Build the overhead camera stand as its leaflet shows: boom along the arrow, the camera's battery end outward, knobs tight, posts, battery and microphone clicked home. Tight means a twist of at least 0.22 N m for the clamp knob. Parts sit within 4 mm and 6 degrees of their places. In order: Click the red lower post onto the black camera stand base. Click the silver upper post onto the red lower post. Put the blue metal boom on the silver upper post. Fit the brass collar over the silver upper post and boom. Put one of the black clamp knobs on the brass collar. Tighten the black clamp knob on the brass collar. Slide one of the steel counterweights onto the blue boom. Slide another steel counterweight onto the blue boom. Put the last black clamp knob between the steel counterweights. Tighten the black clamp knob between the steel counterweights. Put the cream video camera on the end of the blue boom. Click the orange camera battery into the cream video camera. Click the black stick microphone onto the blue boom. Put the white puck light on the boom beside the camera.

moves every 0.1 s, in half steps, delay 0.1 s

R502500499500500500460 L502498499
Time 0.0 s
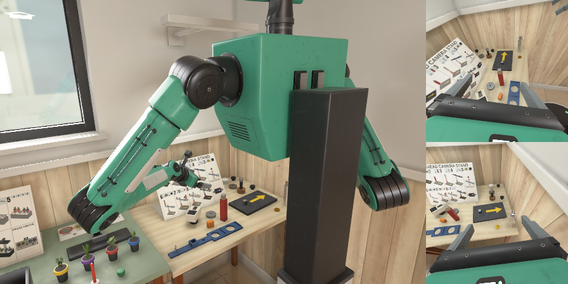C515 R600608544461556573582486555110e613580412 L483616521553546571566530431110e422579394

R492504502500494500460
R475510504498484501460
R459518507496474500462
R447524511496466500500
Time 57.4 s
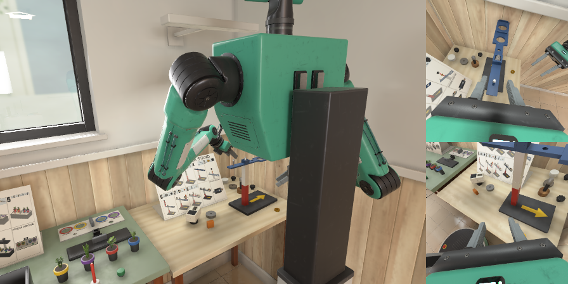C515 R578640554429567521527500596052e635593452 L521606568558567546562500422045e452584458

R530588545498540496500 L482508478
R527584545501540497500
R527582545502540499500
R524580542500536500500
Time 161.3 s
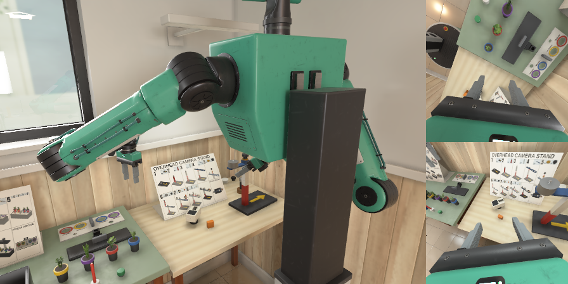C515 R526609518433565537548500588069e614588422 L407610502499600499419500559056e397551410

L453504439498498501500
L466502455
L484500477
hold
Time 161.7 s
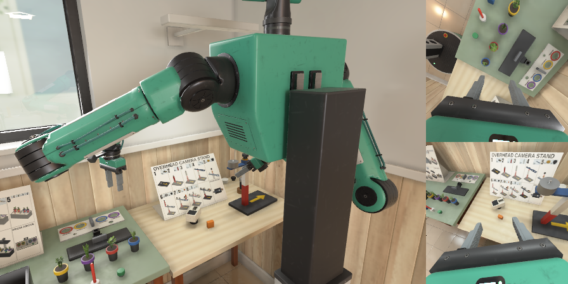C515 R526609518433565537548500587069e614588423 L395611490499600499418500558056e395546397

hold
hold
hold
B501500496
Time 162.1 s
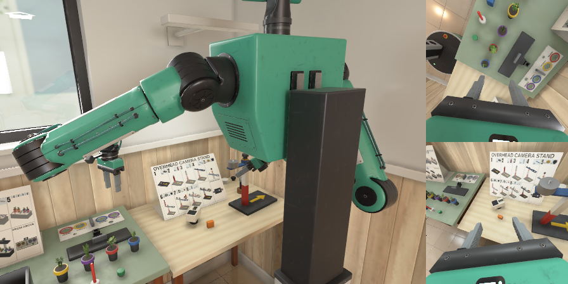C515 R526609518433565537548500587069e614588423 L395611489499600498418500558056e395545397

B504499488
L502498499 B507497478
B510496470
B512495462
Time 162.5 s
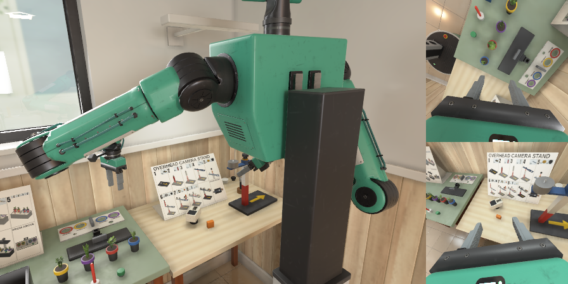C515 R529609520435565539551500586069e614588422 L396611495499600499420500561056e394545404

B515495454
B517494447
B519493440
B520491434
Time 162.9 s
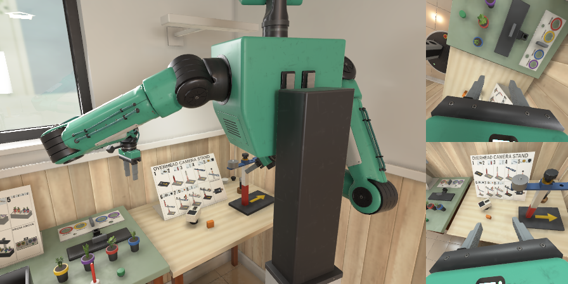C515 R541609529440565548563500578069e612588420 L406611522499600499429500571056e391545431

B522491429
B524490425
B525490422
B525489420
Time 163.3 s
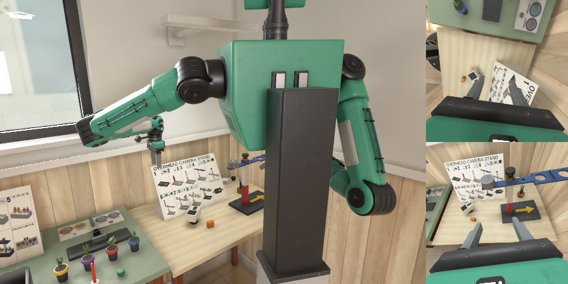C515 R562609538452565559578500563069e608588417 L428611560499600499446500584056e395545474

B525489418
B526489417
B526490418
B525490420
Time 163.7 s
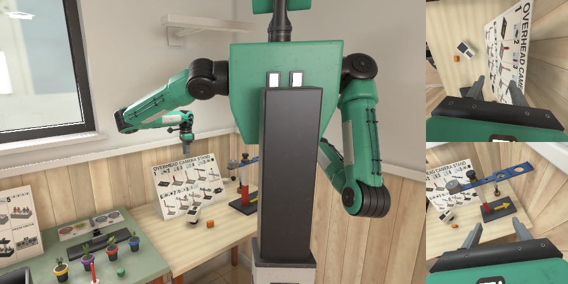C515 R591609544470565570592500539069e602588414 L469611601498600499471500596056e416545533

B524490423
B523490427
B522491431
B520492436
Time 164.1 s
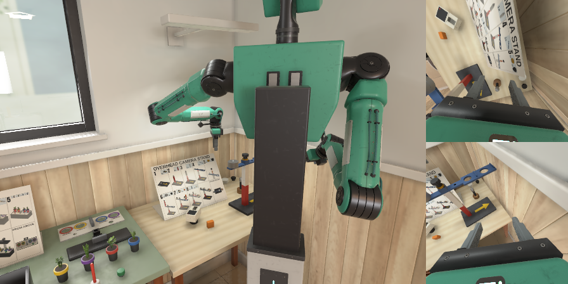C515 R616609542486565575598500518069e597588413 L510611626498600499493500600056e442545571

B518493442
B516494449
B514495457
B511496465
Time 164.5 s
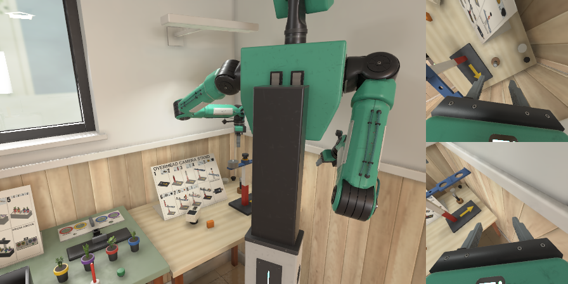C515 R633609537499565576600500501069e593588413 L543611637498600500510500599056e465545593

B508497473
B506498481
B503499491
hold
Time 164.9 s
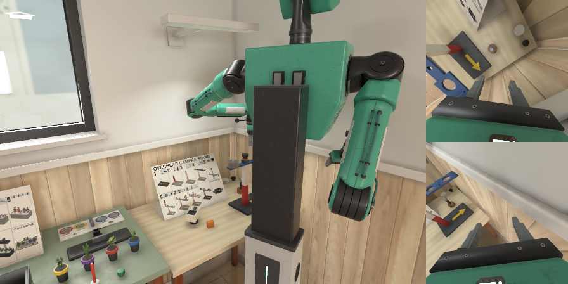C515 R640609535504565576600500494069e591588413 L557611641498600500517500599056e474545600

hold
hold
hold
hold
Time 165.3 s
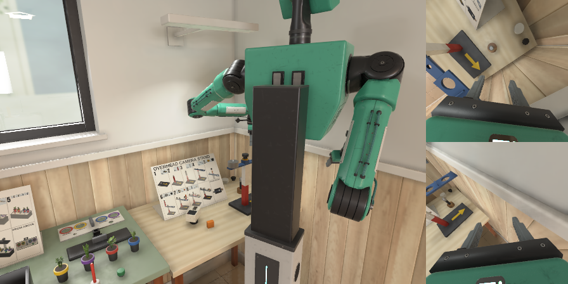C515 R640609534505565576600500493069e591588414 L557611641498600500518500598056e474545601

hold
R501506497e499508503 L501506497e500508500
R498520496e499522503 L498518496e500522500
R498534496e499536503 L498532496e500536500
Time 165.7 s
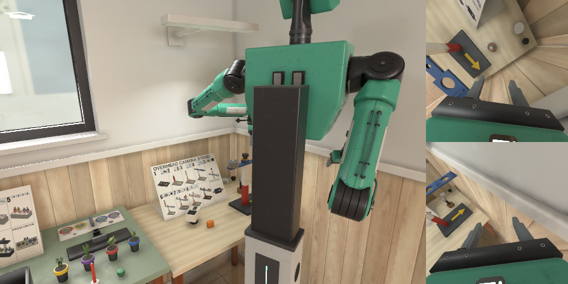C515 R640610534505565576600500494069e591590414 L557613641498600500518500598056e474547601

R501544497e501542502 L501542497e502544499
R501552497e502542499 L501552497e504546498
R501548497e502542499 L501548497e502544499
R501540497e499542503 L501538497e500542500
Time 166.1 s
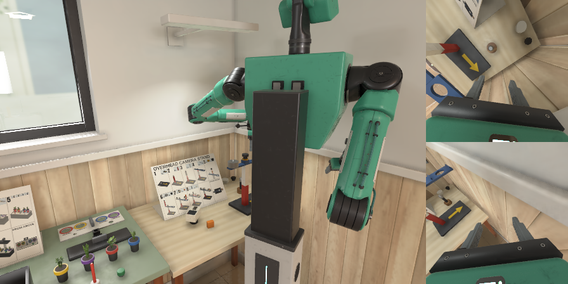C515 R640621534505565576600500494069e592599413 L557623641498600500517500598056e474557600

R500538496e499542503 L501534497e501540502
R500540496e499542503 L500538496e501542502
R501542497e501544502 L501540497e503544501
R501540497e501544502 L501538497e503542501
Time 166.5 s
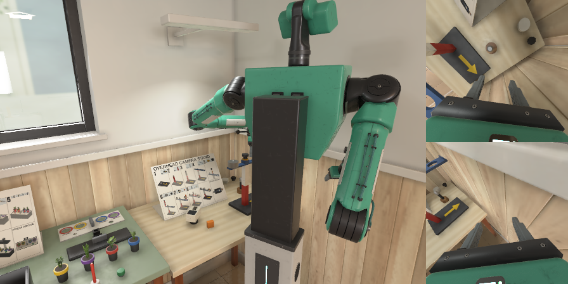C515 R640630534505565576600500494069e591608413 L557632641498600500518500598056e474566600

R501540497e501544502 L501538497e501542502
R501540497e499544503 L501538497e500542500
R501542497e499544503 L501540497e502544499
R501538497e499544503 L501536497e500542500
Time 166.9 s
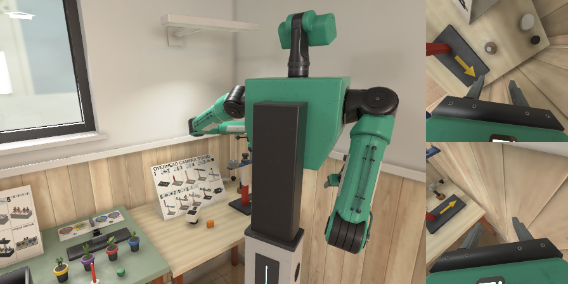C515 R640639534505565576600500494069e591617413 L557641641498600500517500598056e474575601

R501526497e500544504 L501526497e499536503
R501512497e500526504 L501512497e499520503
hold
hold
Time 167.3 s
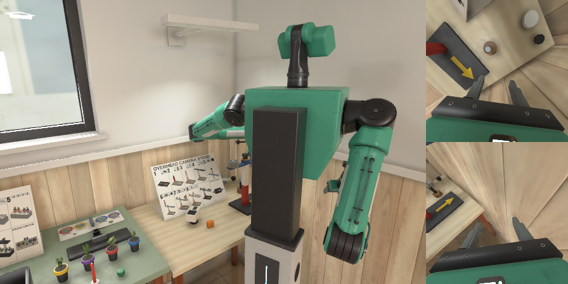C515 R640643534505565576600500494069e591623414 L557646641498600500518500598056e474580601

hold
hold
L486508516500492500500
L467518537500482500500
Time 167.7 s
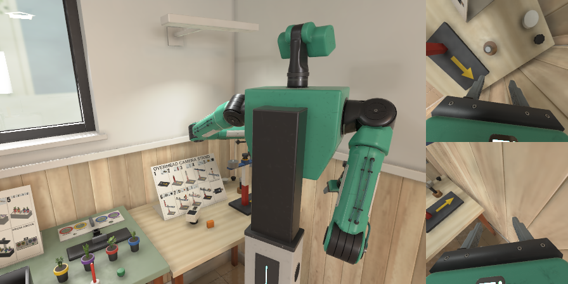C515 R640644534505565576600500494069e591623414 L557646641498600500517500599056e474580601

L453528553500474500500
L447536563502470499500
L448544569503470496500
L450548570502470495500
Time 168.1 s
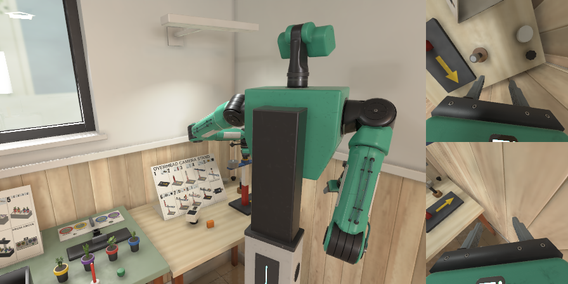C515 R640644534505565576600500494069e591623414 L547654654499600500497500600056e473580600

L455548575501468497500
L459546579502466499500
L466542583502466499500
L469540576503468501500
